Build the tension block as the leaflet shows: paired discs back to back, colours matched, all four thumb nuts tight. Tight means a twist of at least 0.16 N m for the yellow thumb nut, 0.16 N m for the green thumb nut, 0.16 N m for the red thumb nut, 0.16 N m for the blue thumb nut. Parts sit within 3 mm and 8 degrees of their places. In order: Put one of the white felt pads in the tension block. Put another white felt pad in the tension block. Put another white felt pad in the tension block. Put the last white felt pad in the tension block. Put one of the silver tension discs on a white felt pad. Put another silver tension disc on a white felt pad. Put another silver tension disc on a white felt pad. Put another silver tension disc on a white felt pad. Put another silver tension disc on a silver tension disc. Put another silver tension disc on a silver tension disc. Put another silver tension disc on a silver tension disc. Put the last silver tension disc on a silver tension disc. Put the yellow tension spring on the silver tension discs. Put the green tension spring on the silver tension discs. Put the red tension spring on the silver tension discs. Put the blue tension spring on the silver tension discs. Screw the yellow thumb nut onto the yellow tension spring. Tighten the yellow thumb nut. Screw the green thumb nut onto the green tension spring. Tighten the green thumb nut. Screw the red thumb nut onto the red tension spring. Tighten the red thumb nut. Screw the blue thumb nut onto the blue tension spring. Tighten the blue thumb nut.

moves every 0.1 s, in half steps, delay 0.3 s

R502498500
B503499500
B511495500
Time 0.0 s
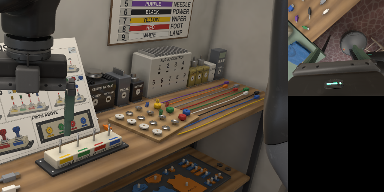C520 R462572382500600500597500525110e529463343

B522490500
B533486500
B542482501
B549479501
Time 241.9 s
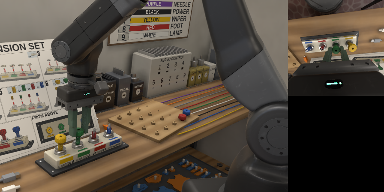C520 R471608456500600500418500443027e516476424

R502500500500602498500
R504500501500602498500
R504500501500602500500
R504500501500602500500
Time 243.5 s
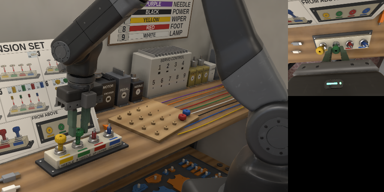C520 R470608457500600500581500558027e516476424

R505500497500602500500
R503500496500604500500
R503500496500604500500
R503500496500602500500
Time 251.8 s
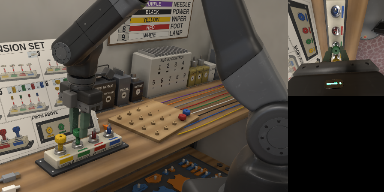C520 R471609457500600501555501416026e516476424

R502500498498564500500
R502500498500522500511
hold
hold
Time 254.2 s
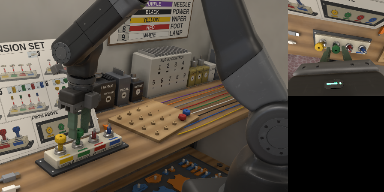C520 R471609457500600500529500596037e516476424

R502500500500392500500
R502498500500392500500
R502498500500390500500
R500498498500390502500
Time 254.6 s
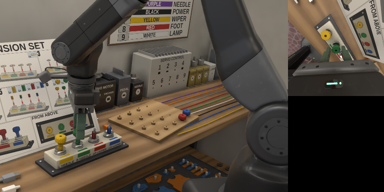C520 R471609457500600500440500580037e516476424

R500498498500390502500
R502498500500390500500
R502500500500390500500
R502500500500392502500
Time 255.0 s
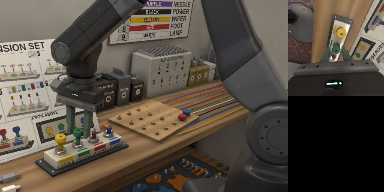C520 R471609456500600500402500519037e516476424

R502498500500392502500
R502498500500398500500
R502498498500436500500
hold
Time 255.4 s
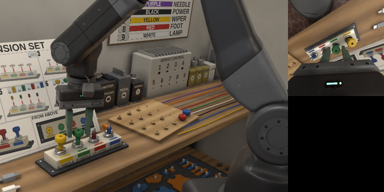C520 R471609457500600500420500440037e516476424

hold
R502500500500500500476
hold
hold
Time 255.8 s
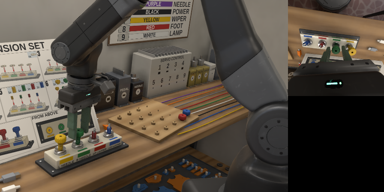C520 R471609456500600500449500414037e516476424

hold
hold
hold
hold
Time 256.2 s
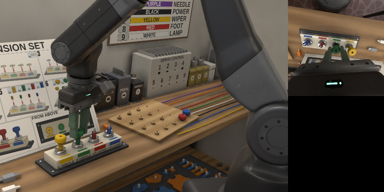C520 R471609457500600500449500414027e516476424

hold
R502498500500544500500
R502498500500588500500
R502498500500602500500
R502498500500602500500
R502498500502602500500
R502498500502602500500
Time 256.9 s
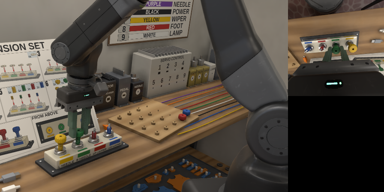C520 R471609457500600500418500443027e516476424

R502498500500602500500
R504498501500602500500
R504498501500602500500
R504498501500602500500
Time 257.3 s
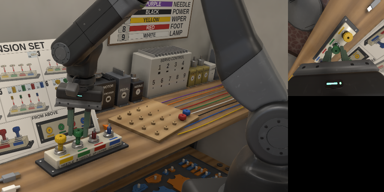C520 R471609457500600500404500527027e516476424

R504498501500602500500
R504498499500602500500
R504498499500602500500
R504498499500602500500
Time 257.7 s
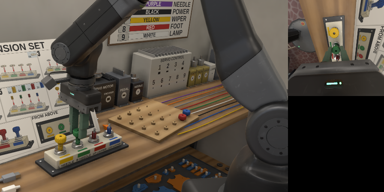C520 R470609457500600500442500581027e516476424

R504498499500602500500
R504498499500604500500
R504500499500604500500
R504500499500602500500
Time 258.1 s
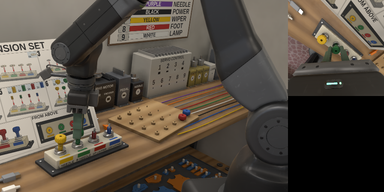C520 R470609457500600500516500599027e516476424

R504500499500602500500
R504500499500602500500
R504500499500602500500
R504500499500602500500
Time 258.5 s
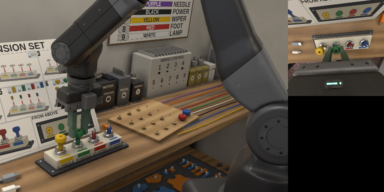C520 R470609457500600500581500558027e516476424

R502500498500602500500
R502500498500602500500
R502500498500602500500
R502500498500602500500
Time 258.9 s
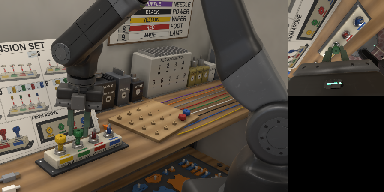C520 R471609457500600500599500484027e516476424

R502500498500604500500
R502500498500604500500
R502500498500602500500
R502500498500594500500
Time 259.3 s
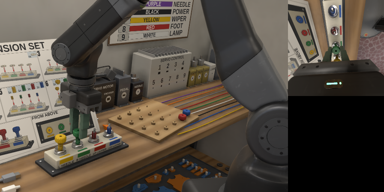C520 R471609457500600500559500419027e516476424

R502500498500558500500
R502500498500520500510
hold
hold
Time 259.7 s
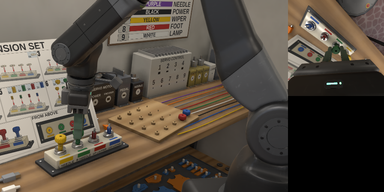C520 R471609457500600500492500400027e516476424

hold
R502498500500492500500
R502498500500454500500
R502498500500412500500
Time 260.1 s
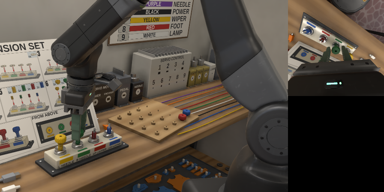C520 R471610456500600500488500401037e515476424

R502498500500394500500
R502498500500392500500
R500498500498390500500
R500498498498390500500
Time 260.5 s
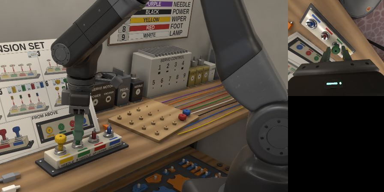C520 R471609457500600500532500405037e516476424

R502500500500392502500
R502500500500390502500
R502498500500390500500
R502498498500392500500
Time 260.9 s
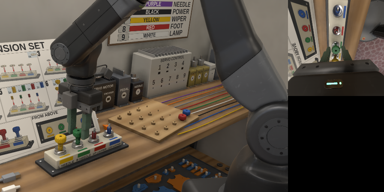C520 R471609456500600500592500461037e516476424

R502498498500390500500
R502500500500390500500
R502500500500390500500
R502498500500392500500
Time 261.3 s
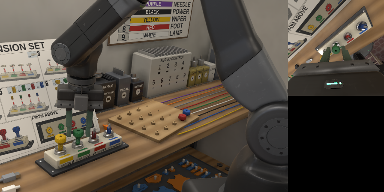C520 R471609457500600500591500542037e516476424

R502498498500392500500
R502498498500390500500
R502498500500390500500
R502498500500390500500
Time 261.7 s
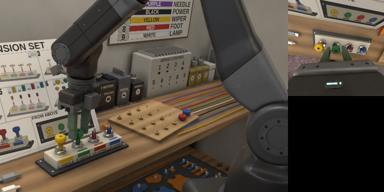C520 R471609457500600500530500595037e516476424

R502500500500390500500
R502500500500390500500
R502498500500392500500
R502498498500392502500
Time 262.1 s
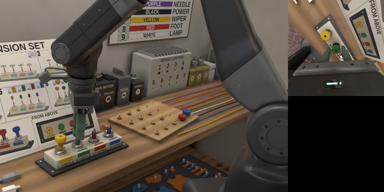C520 R471609457500600500449500586037e516476424

R502498498500390502500
R502498500500390500500
R502500500500390500500
R502500500500390500500
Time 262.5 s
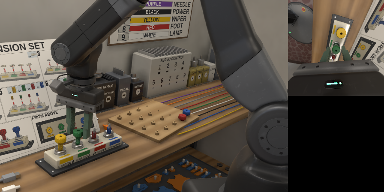C520 R471609457500600500400500509037e516476424

R502498500500392500500
R500498498500400500500
R500498498500436502500
hold
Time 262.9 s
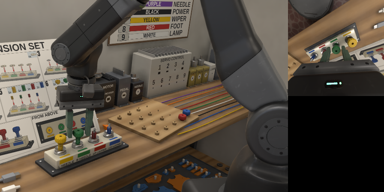C520 R471609457500600500420500440037e515476424

R504500501500498500500
R504500501500500500477
hold
hold
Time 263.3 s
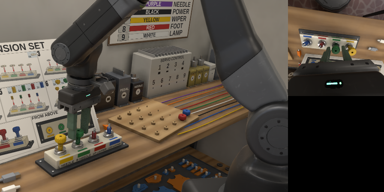C520 R471609457500600500449500414037e516476424

hold
hold
hold
hold
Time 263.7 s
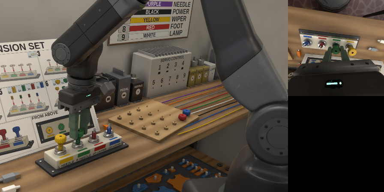C520 R471610457500600500449500414027e516476424

hold
R502498500500544500500
R502498500500588500500
R502498500500602500500
R502498500500602500500
R502498500500602500500
R502498500500602500500
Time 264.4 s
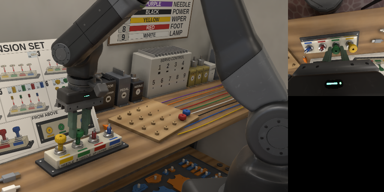C520 R471610457500600500418500443027e516476424

R502498500500602500500
R504498501500602500500
R504498501500602500500
R504498501500602500500
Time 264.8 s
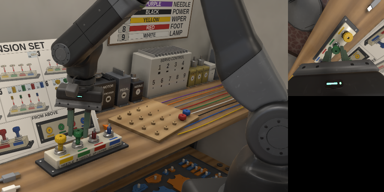C520 R471610456500600500404500527027e516476424

R504498501500602500500
R504498501500602500500
R504498499500602500500
R504498499500602500500
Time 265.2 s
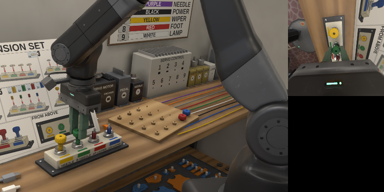C520 R470610457500600500442500582027e516476424

R504498499500602500500
R504500499500602500500
R504500499500602500500
R504500499500602500500
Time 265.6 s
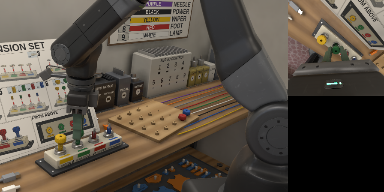C520 R470610457500600500516500599027e515476424

R504500499500602500500
R504500499500600500500
R505500497500590500500
R505500497500578500500
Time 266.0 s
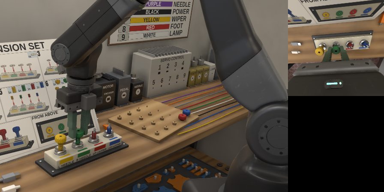C520 R470610457500600500586500551027e515476424

R505500497500566500500
R503500496500552500500
R502500498500532500500
R504498501500516500500
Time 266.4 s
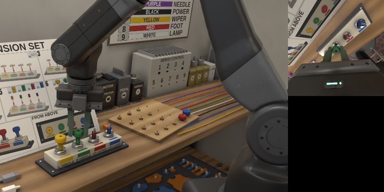C520 R471610457500600500600500500027e515476424

R504498501500510500500
R504498501500510500500
R504498501500508500500
R504498501500506500500
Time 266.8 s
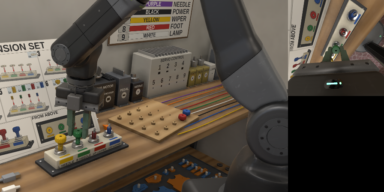C520 R471610456500600500598500479026e516476424

R504498501500506500500
hold
hold
R504500499500510500500
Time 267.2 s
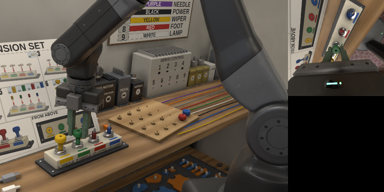C520 R471610457500600500596500473026e516476424

R504500499500522500500
R504498499500528500500
R504498501500528500500
R504498501500524500500
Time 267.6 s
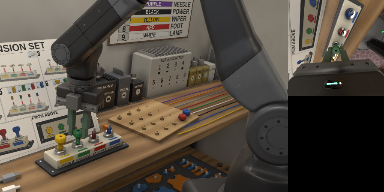C520 R471610457500600500595500468026e516476424

R504498501500518500500
R504498501500512500500
hold
hold
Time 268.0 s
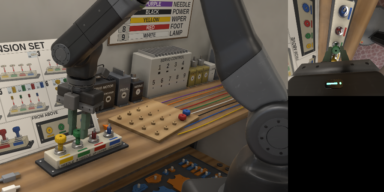C520 R471610457500600500587501451026e516476424

R504498501500502500511
hold
hold
hold
hold
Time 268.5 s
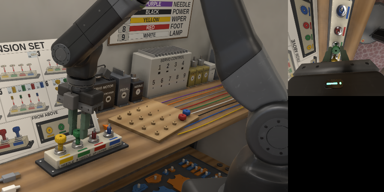C520 R471610457500600500586501450026e516476424

R500500498
hold
hold
hold
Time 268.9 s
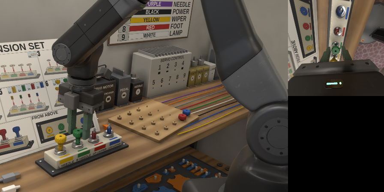C520 R471610457500600500586500449037e516476424

R502486500
R504472503
R515468510
R528472525
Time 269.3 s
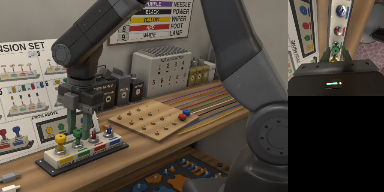C520 R471608457500600500586500449037e516476424

R548480544498496500500
R562490558500492500500
R570494568500488500500
R576498571500484498500
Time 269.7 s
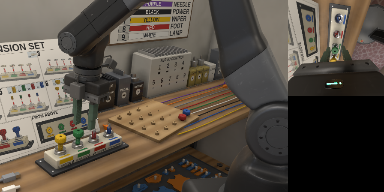C520 R477603462500600500587500450037e523472426

R575500573500482498500
R576498571502482500500
R578498571502482500500
R578498571500482500500
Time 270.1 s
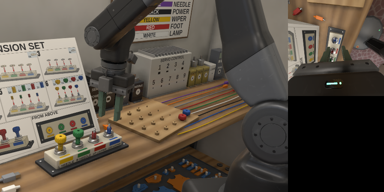C520 R494603480500600499592500462037e529471434

R575500573500482498500
R575498573502484498500
R576498571502484500500
R576500571500482500500
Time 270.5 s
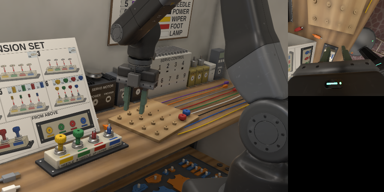C520 R509603494500600499596500473037e536471443

R576500571500482498500
R576498571502482498500
R576498571502482500500
R574504571500482500500
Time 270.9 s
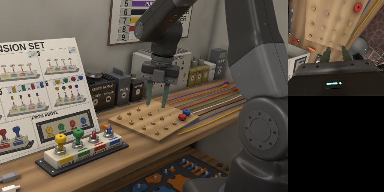C520 R526603509500600499599500486037e543473452

R567516565500482498500
R558532554502484498500
R543546537502484500500
R525552520500484500500
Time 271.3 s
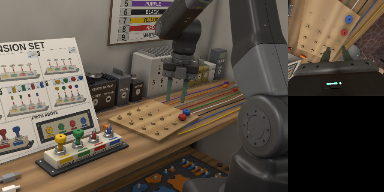C520 R542604525500600499600500500037e550478463

R511542510500486498500
R504528503502490498500
R500514498502494500500
hold
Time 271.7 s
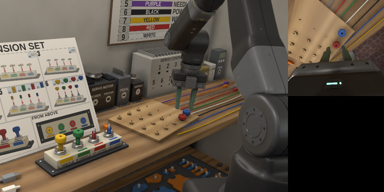C520 R548614531500600499599500512037e551484472

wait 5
R498498498
hold
hold
hold
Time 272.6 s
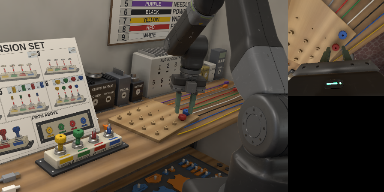C520 R548616531500600500599500515037e551485473

R500500498
R499504496
R499506496
R500508498
R502510498
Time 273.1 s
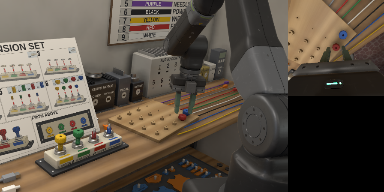C520 R548617531500600500599500515037e550485473

R500510498
R500510498
R500510498
R500508498
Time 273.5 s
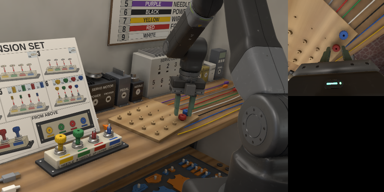C520 R548619531500600500599500515037e550487474

R500504498
hold
R500498498500500500476
hold
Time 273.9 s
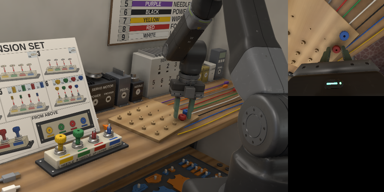C520 R548621531500600500599500515037e549488475

hold
hold
R500500498
hold
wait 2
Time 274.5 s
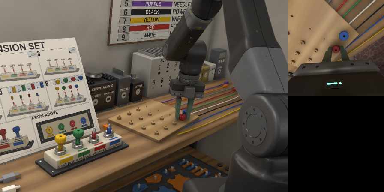C520 R548621531500600500599500515027e549488475

R500486498
R500470498
R497448495
R491432491
R479428478500496500500
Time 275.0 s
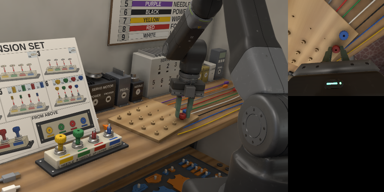C520 R548618531500600500599500515027e550486474

R465436464500492500500
R447456449500486500500
R435474437500482500500
R428490430498480500500
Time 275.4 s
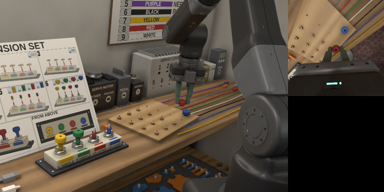C520 R543604526500600500598500517027e551477463

R427496428498480500500
R428500428500480502500
R428498428500480502500
R428498428500482502500
